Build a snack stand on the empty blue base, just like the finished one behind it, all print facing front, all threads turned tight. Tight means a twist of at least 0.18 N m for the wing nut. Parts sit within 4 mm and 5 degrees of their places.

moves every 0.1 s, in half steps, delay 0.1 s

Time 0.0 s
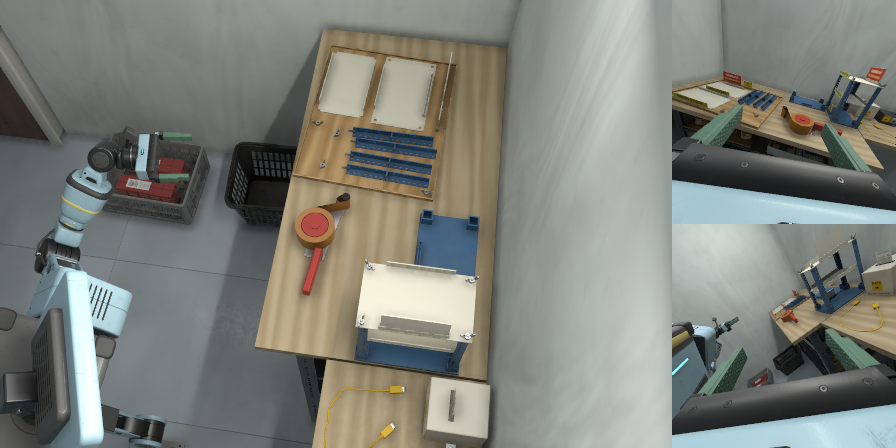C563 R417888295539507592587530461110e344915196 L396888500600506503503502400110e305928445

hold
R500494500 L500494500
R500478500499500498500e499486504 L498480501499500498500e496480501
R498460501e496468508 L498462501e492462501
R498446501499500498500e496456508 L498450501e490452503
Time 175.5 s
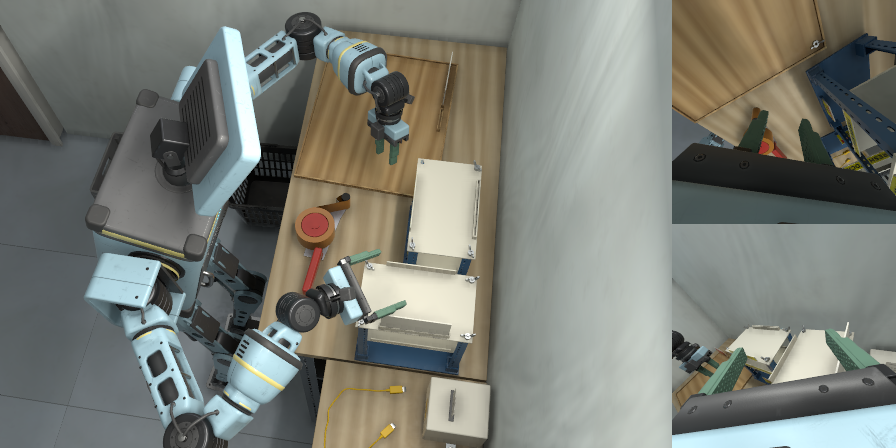C563 R521844397586526544542513410110e427846314 L523902508498596472565481427044e469860576

L556564496498448520500
L567568493496448520500
L577572490497452518500
L582570488499456515500
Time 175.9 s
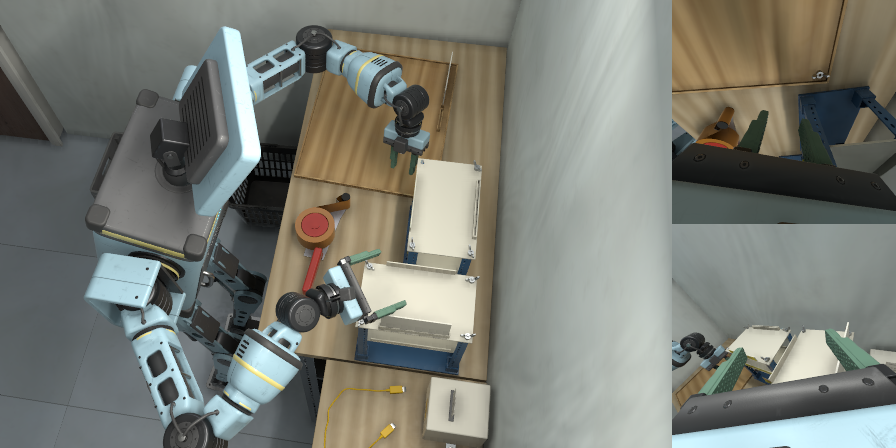C563 R521844397586526544542513410110e427846314 L536917507494595469591492458044e475866570

L575564490498464513500
L562554490499474509500
L538534494499484504500
L516514497
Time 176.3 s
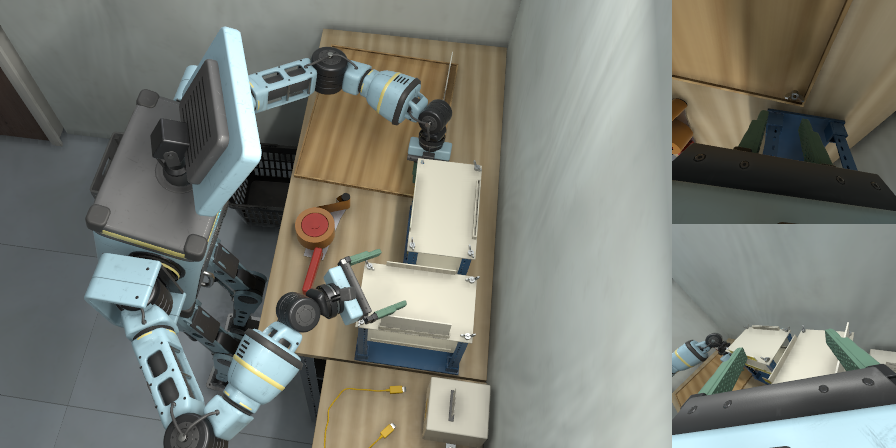C563 R522844397586526544542513410110e427846314 L550929505493594466598500481044e484872557

hold
hold
hold
L500502500
L504510499
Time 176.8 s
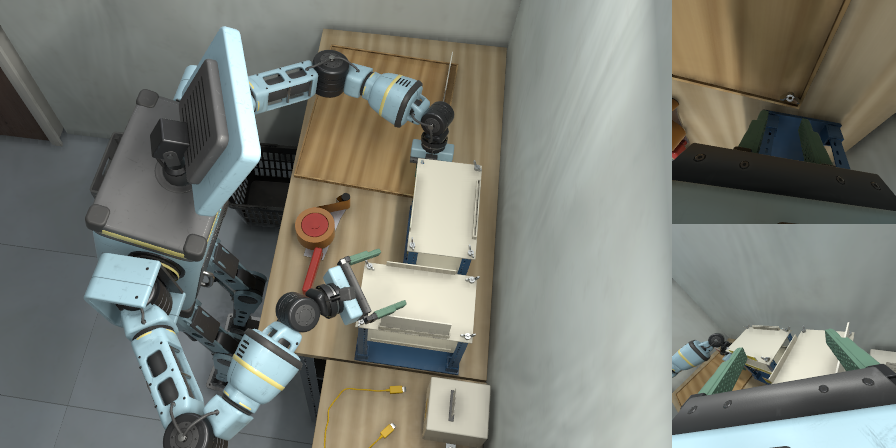C563 R521844397586526545542513410110e427846314 L551930505494594466599500483044e485873555

L508520499500498500500
L508526498
L504528499
L502528499
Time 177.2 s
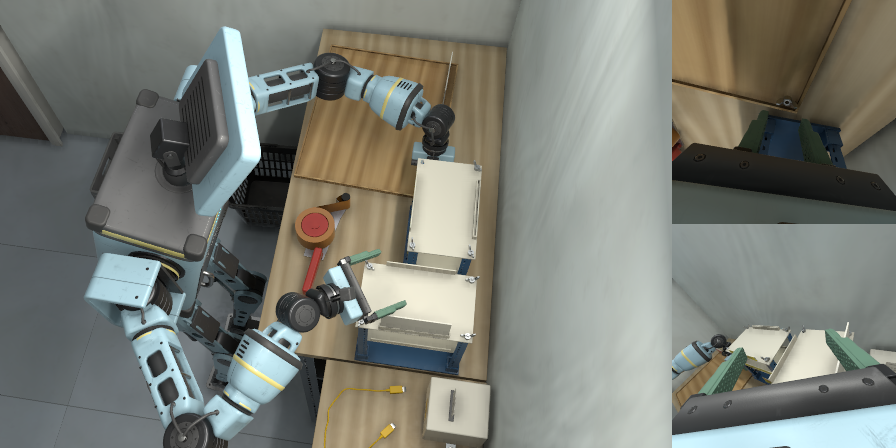C563 R521844397586526545542514410110e427846314 L553934504494594466599500484044e486874553

L500528500
L500526500
L500520500
L502510499
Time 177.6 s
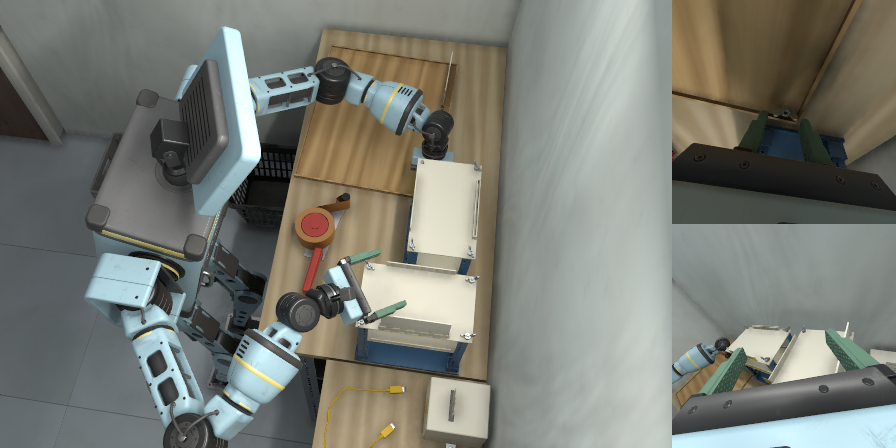C563 R521844397586526545542513410110e427846314 L553940504494594466599500484044e486877552

L500504500
L500500500
L500500500500500500460
L500500500500500500460
L500500500500500500460e501492504
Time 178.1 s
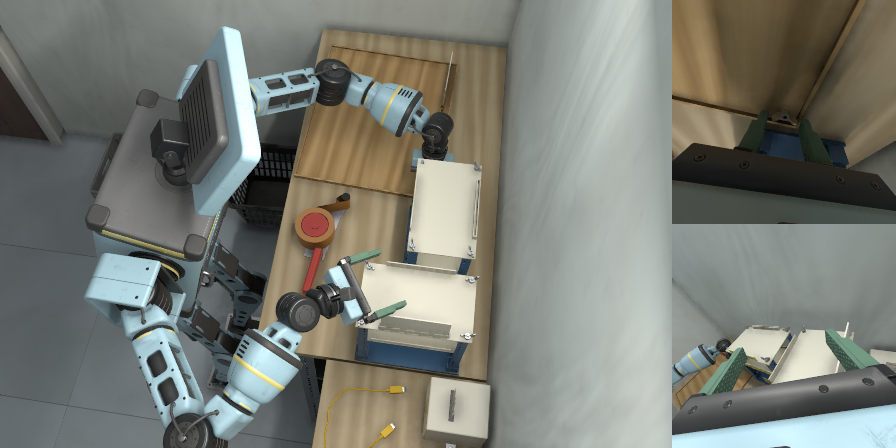C563 R521844397586526545542513410110e427846314 L553941504494594466599500484043e486877551

L500500500500500500490e501492504
L500500500500500500490e499498503
L500500500500500500490e498500501
hold
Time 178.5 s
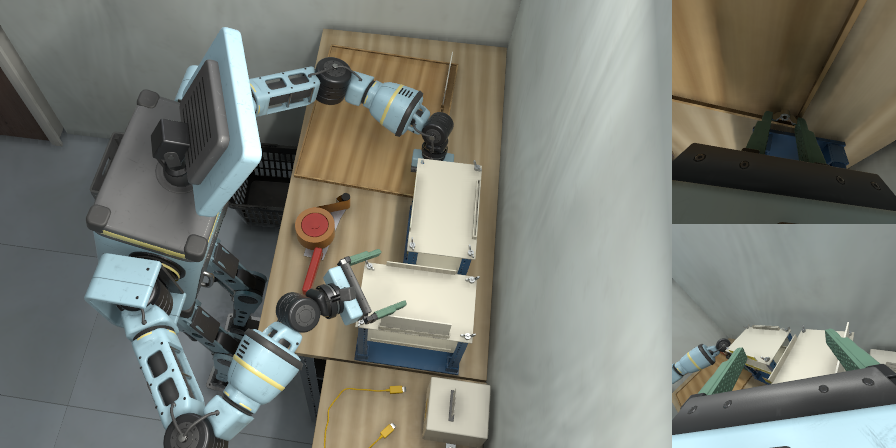C563 R521844397586526545542514410110e427846314 L553941504494594466599500484033e486876552

hold
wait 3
L499494503500502500500
L496488508500504500500
L490486520500512500500
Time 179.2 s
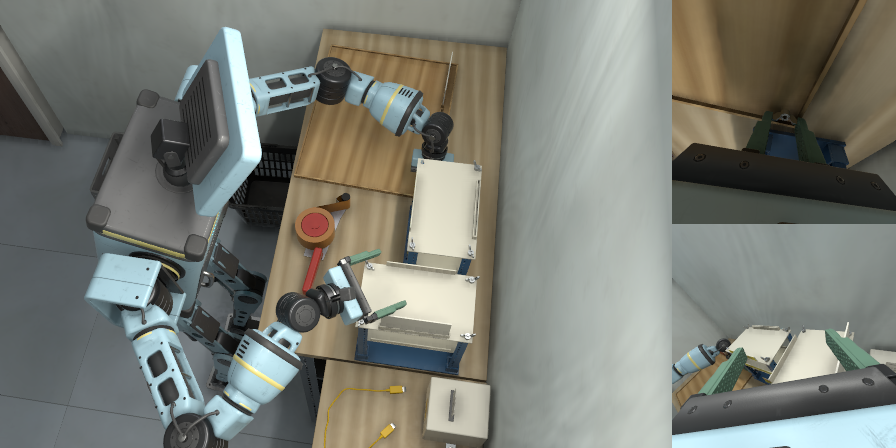C563 R521844397586526545542514410110e427846314 L553941504494594466599500483033e486876552

L483490531500520500500
L480496536500524500500
L478502537500526500500
L481506533500522500500
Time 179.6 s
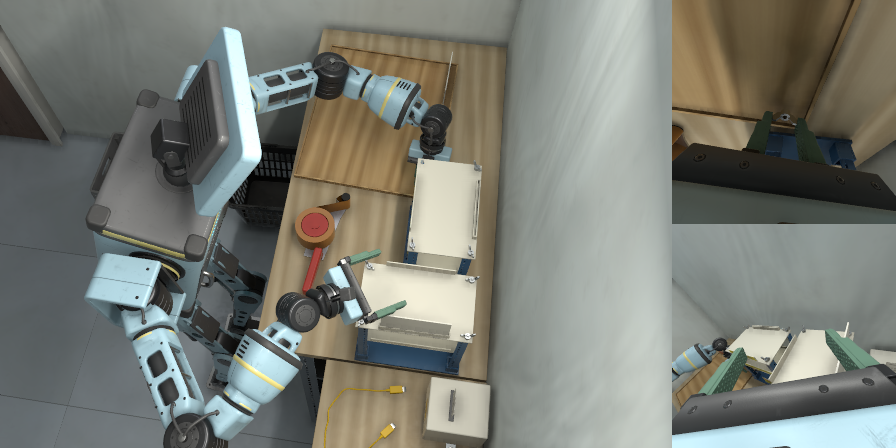C563 R521844397586526545542513410110e427846314 L550939510490594467596500471033e484875555

L487510523500516500500
L494512513
L497510505
L500504500502502499500
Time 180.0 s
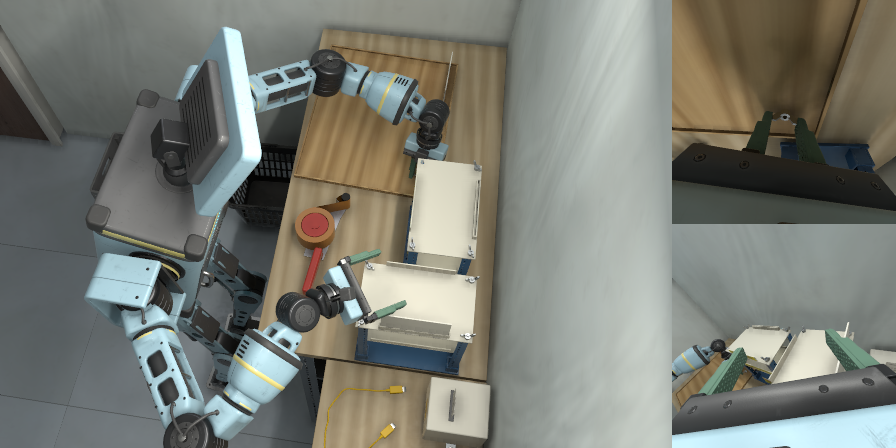C563 R521844397586526545542514410110e427846314 L546941515486594468591500459033e483875557

L500502500502502499511
L500500500500500500500
hold
hold
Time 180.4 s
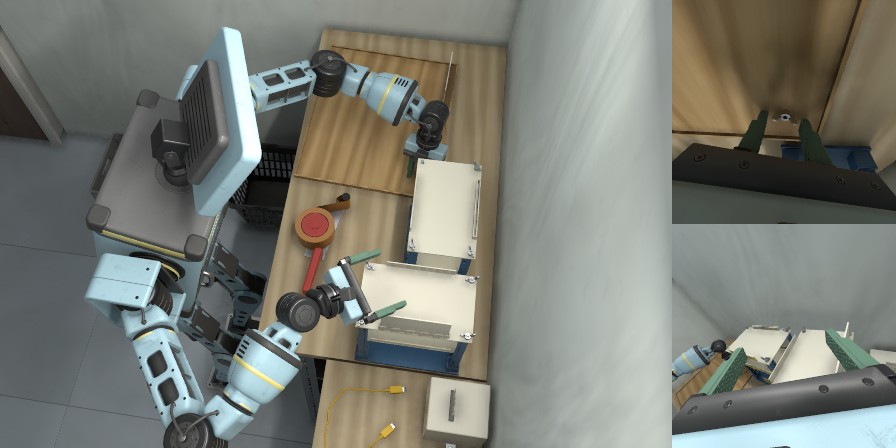C563 R521844397586526545542514410110e427846314 L546941515486594469591500459044e483876557

hold
hold
L500488500
L500474500501504497500
L500468500504514492500
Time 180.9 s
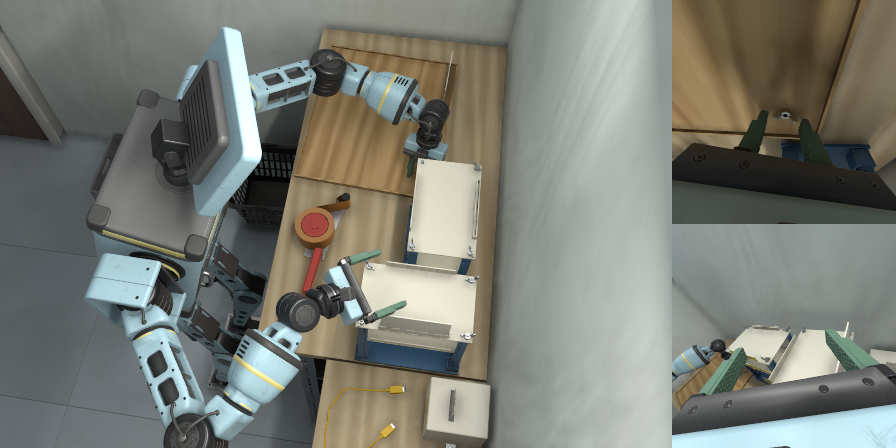C563 R521844397586526545542514410110e427846314 L546940516486594469591500458044e483875557

L501472502506526487500
L501482502511536482500
L501492502513544477500
L501498502513548475500
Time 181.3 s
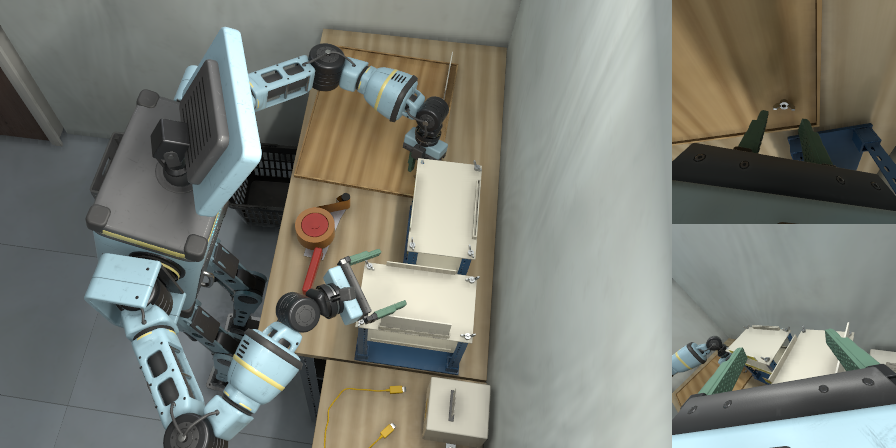C563 R521844397586526545542514410110e427846314 L546935516491597478579493440044e482872559

L501498502513550475500
L501496502513548475500
L503496501513548475482
L503496501513548475500
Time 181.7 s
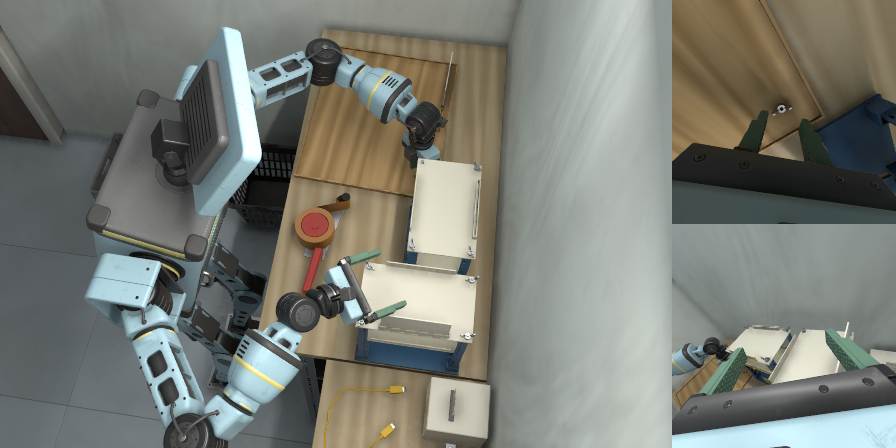C563 R521844397586526545542514410110e427846314 L547934516504599488550488414044e480871563

L503496501513548475500
L502496499513548475500
L502496499513548475500
L501496497513546475500
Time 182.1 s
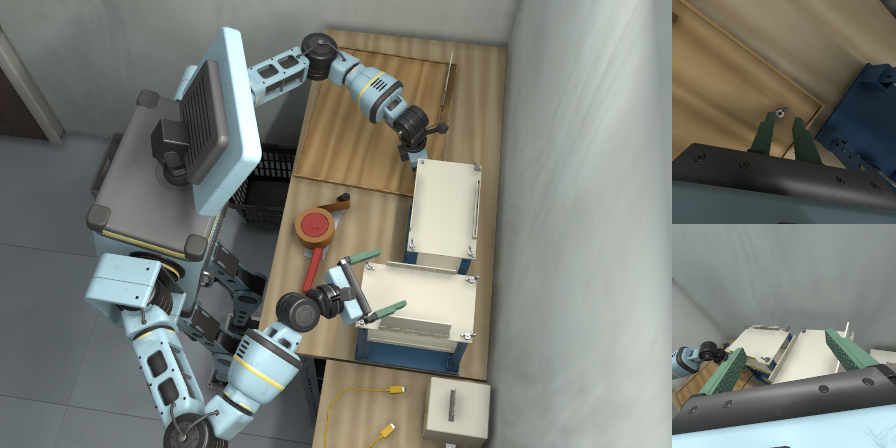C563 R521844397586526545542514410110e427846314 L547933516519598493513491401026e477870566

L502496499511542477500
L501496497509534482500
L502498499507522489500
L500498500504512494500
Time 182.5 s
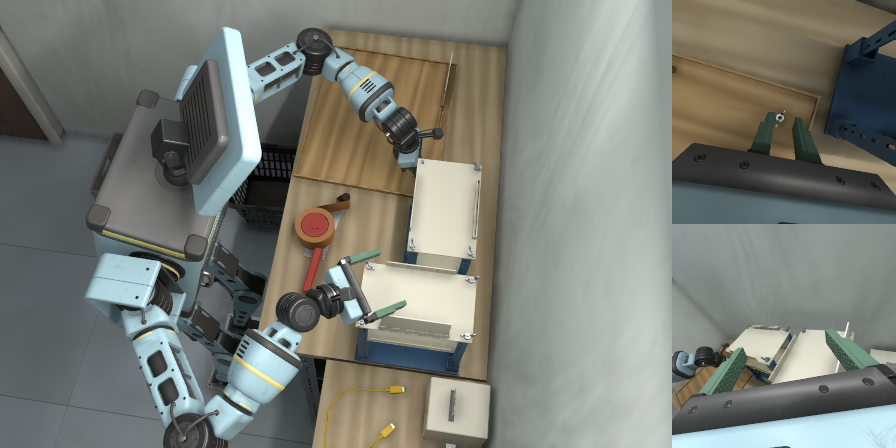C563 R521844397586526545542513410110e427846314 L547932516532594494484499401026e474869570

L500500500
hold
hold
hold
L499510503
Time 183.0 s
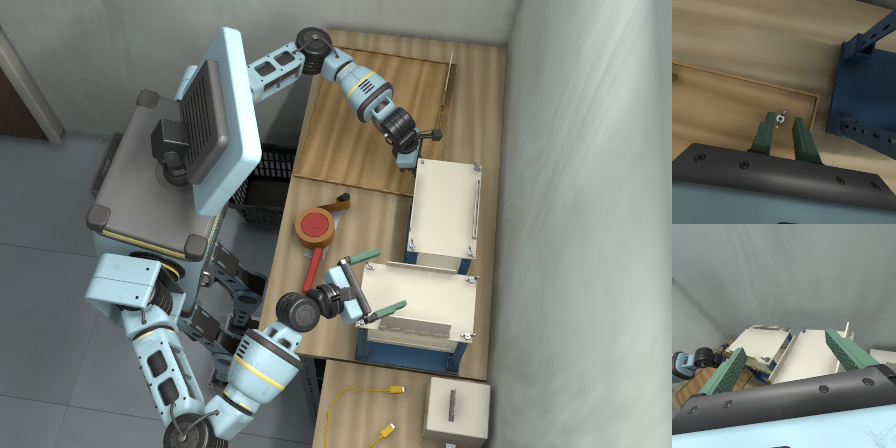C563 R521844397586526545542514410110e427846314 L548932516533594494481500402026e473869571

L499522504498500501500e498500501
L499530504
L501528502
L498532501
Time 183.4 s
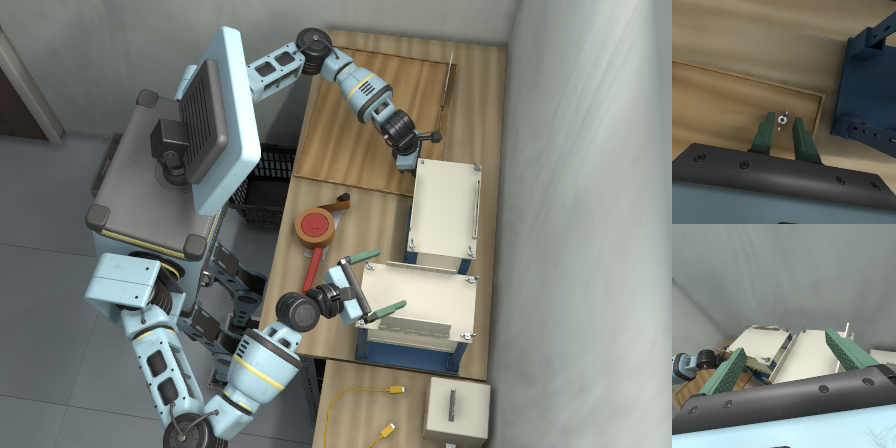C563 R521844397586526545542513410110e427846314 L547937517533594493481499402026e473869571

L498528501
L499526498
L500520500
L500512500
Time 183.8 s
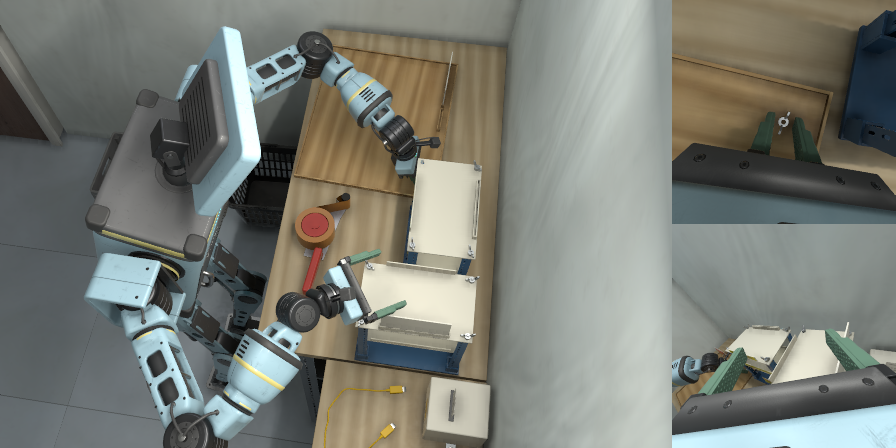C563 R521844397586526545542514410110e427846314 L547943517533594493481499402026e473872570

hold
hold
L500504500500500500474
hold
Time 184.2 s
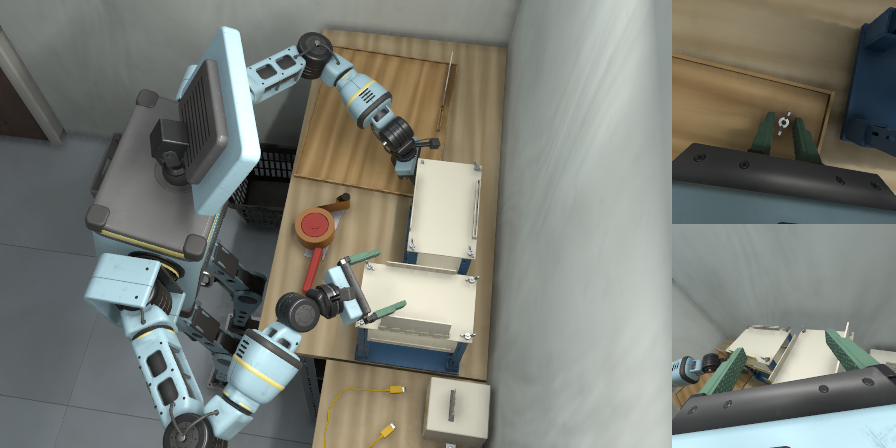C563 R521844397586526545542513410110e427846314 L547943517533594493481500402026e473872569

hold
hold
hold
hold
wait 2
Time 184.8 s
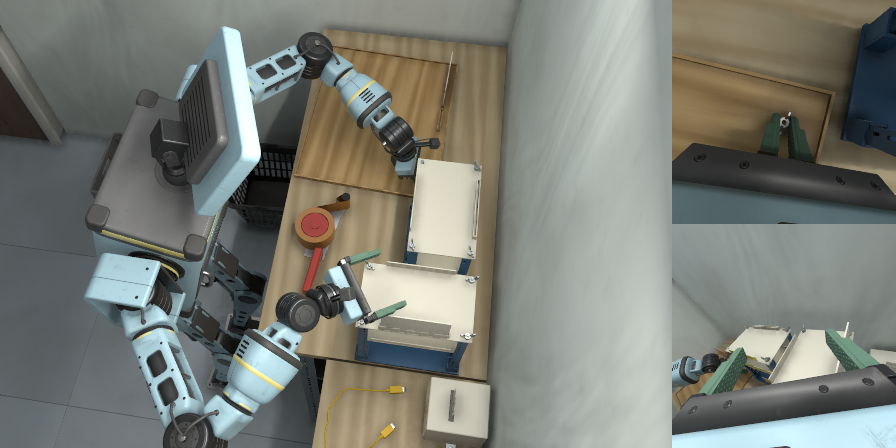C563 R521844397586526545542514410110e427846314 L547943517534594493481500402012e473872570

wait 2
L500492500
L497478499
L493454498
L482434495
L465416490500498500500
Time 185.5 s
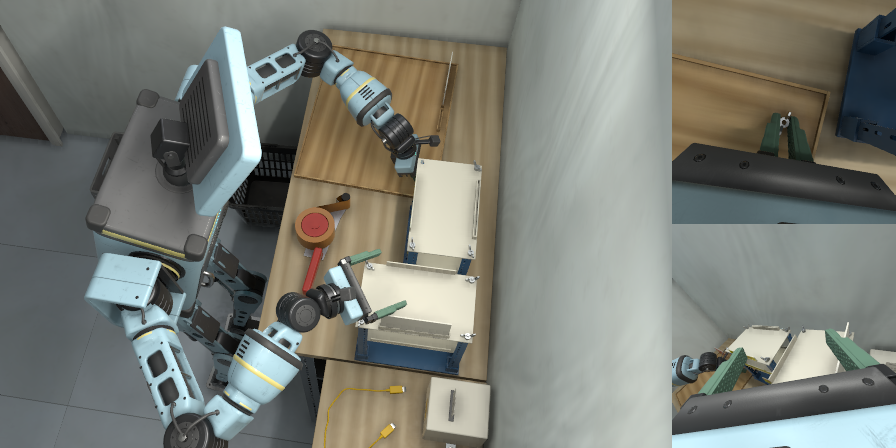C563 R522844397586526545542514410110e427846314 L546939517533594493481500402012e472871571

L453406486500496500500
L451400478500494500500e487460519
L453396473500494500500
L458394469501494502500
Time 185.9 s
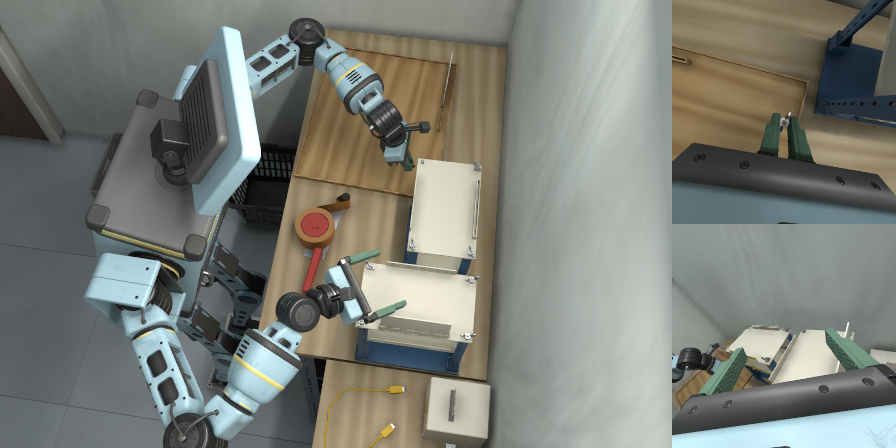C563 R521844397586526545542513410110e427846314 L538919513535594494483500401012e469863575

L467392464501494502500
L480392458501494502500
L493392454499494503500
L508398449498494501500
